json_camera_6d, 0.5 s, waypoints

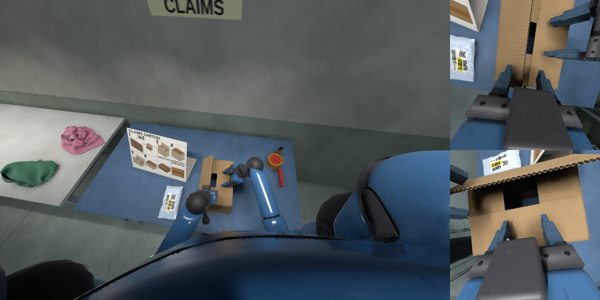R -2 158 822, -61 41 68, 7 -83 56, 66. L -74 210 735, 9 13 99, 99 5 -10, 53. Base. Head -12 56. Camera 980, 0 -56 -83
{"right": {"position": [-0.002, 0.158, 0.822], "rotation": [-0.789, -0.388, -0.476, 0.072, -0.828, 0.556], "gripper": 0.066}, "left": {"position": [-0.074, 0.210, 0.735], "rotation": [0.066, -0.990, 0.123, 0.994, 0.054, -0.098], "gripper": 0.053}, "base": [0.000, 0.000, 0.000], "head": [-0.209, 0.979]}

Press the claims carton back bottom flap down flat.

{"right": {"position": [-0.002, 0.162, 0.828], "rotation": [-0.793, -0.387, -0.470, 0.073, -0.827, 0.558], "gripper": 0.066}, "left": {"position": [-0.055, 0.235, 0.775], "rotation": [0.067, -0.989, 0.134, 0.997, 0.061, -0.047], "gripper": 0.052}, "base": [0.000, 0.000, 0.000], "head": [-0.209, 0.978]}
